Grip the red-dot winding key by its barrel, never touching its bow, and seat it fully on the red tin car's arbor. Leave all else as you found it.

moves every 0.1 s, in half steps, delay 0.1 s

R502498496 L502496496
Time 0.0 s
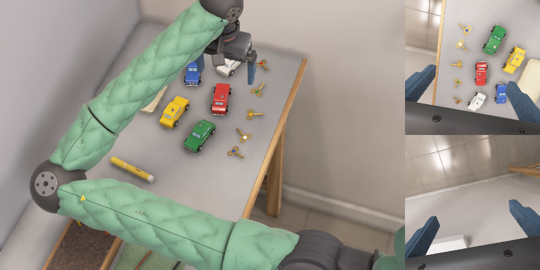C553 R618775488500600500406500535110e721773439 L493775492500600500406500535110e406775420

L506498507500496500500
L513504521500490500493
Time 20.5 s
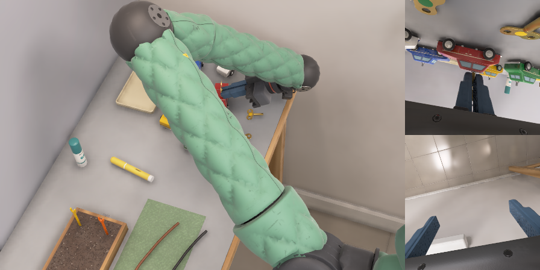C553 R618775488500600500406500535110e721773439 L490817513412545512486500401004e456707458

hold
L502500496
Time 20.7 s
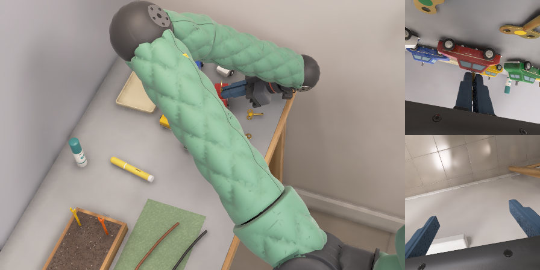C553 R618775488500600500406500535110e721773439 L490816513412545512486500401004e456707458

L502502496
hold
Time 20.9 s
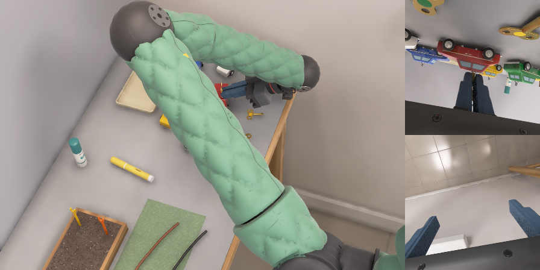C553 R618775488500600500406500535110e721773439 L490817513412545512486500401004e456707458

L499498497500500500518
hold
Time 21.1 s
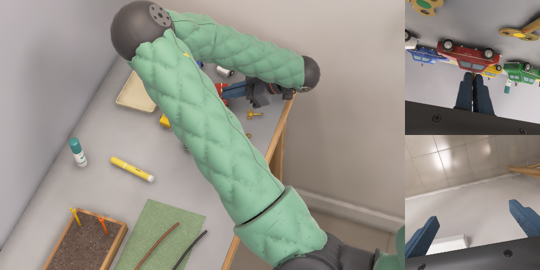C553 R618775488500600500406500535110e721773439 L490817513412545512486500401004e456707459

hold
hold
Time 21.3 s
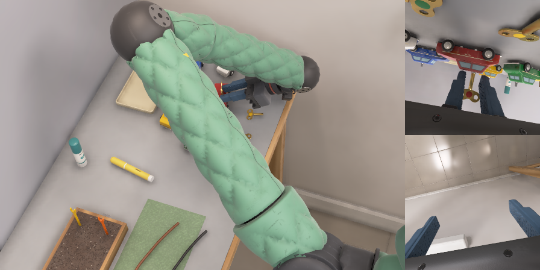C553 R618775488500600500406500535110e721773439 L489817513412545512486500401022e456707459

L503494497500500500506
L515488496
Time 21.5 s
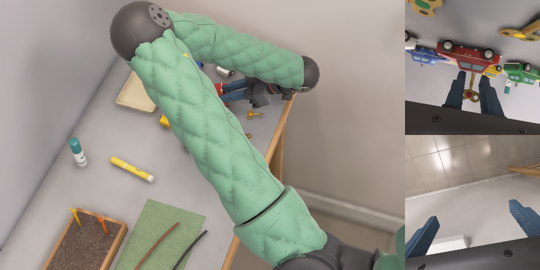C553 R618775488500600500406500535110e721773439 L489817513412545512486500401022e456707459

L527482494500500500511
L543472492
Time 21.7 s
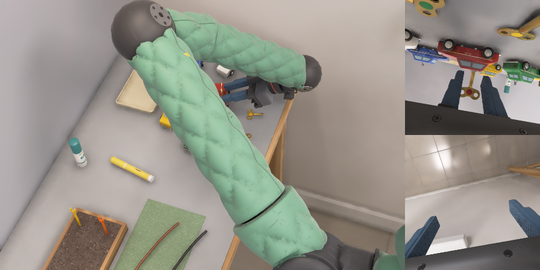C553 R618775488500600500406500535110e721773439 L491816512412545512486500401038e457707459

L552466490500500500511
L557460490
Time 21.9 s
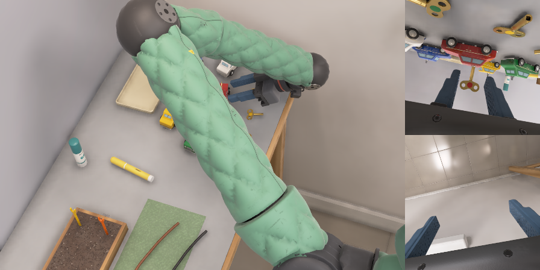C553 R618775488500600500406500535110e721773439 L496813512412545512486500401049e459705460

L552460490500500500505
L540468493
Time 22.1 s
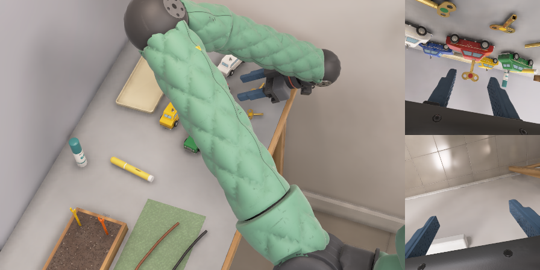C553 R618775488500600500406500535110e721773439 L502809511412545512486500401055e463703461

L527476494
hold
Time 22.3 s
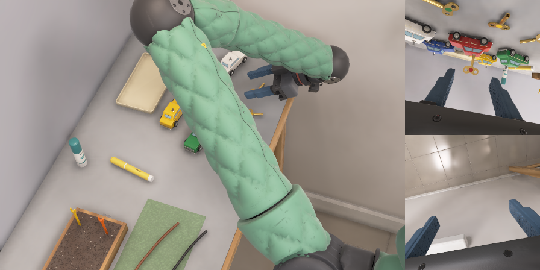C553 R618775488500600500406500535110e721773439 L505807510412545512486500401055e466700461

hold
hold
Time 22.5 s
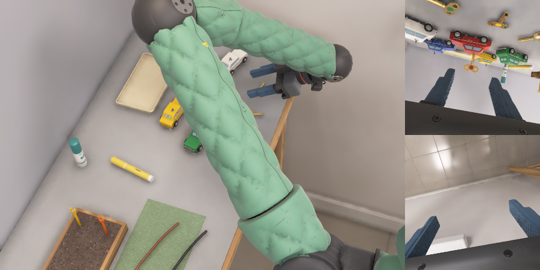C553 R618775488500600500406500535110e720773439 L507806510412545512486500401055e467700461

L502496496
L503496497
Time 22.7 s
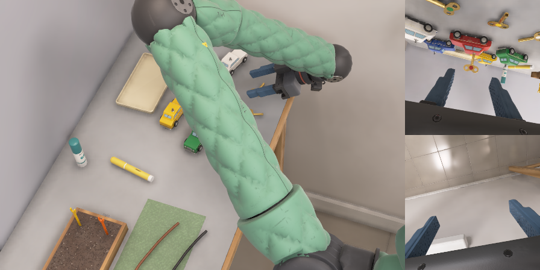C553 R618775488500600500406500535110e721773439 L507806510412545512486500401055e467700461

hold
hold
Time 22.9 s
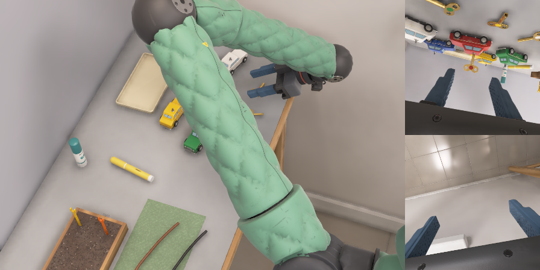C553 R618775488500600500406500535110e721773439 L507806510412545512486500401055e467700461

L502496496
hold
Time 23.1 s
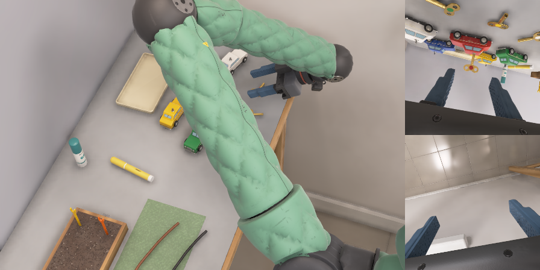C553 R618775488500600500406500535110e721773439 L507806510412545512486500401055e467700461

hold
L501496498
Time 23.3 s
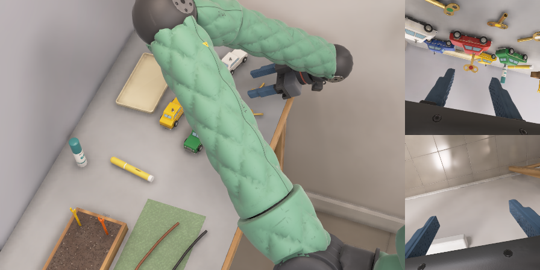C553 R618775488500600500406500535110e721773439 L507806510412545512486500401055e467700461

hold
hold
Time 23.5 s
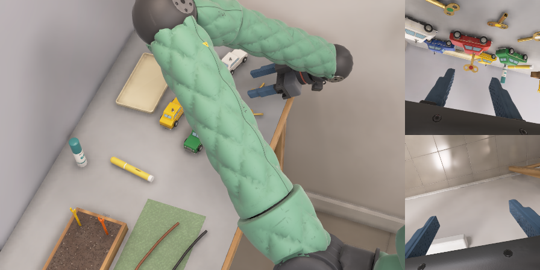C553 R618775488500600500406500535110e721773439 L507806510412545512486500401055e467700461

hold
hold
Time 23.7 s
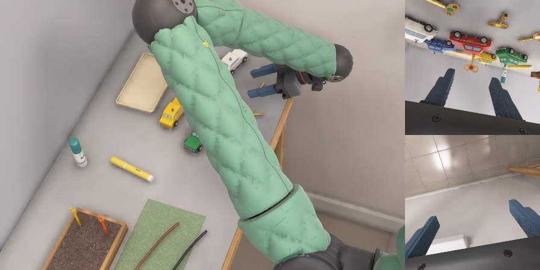C553 R618775488500600500406500535110e721773439 L507806510412545512486500401055e467700461

done
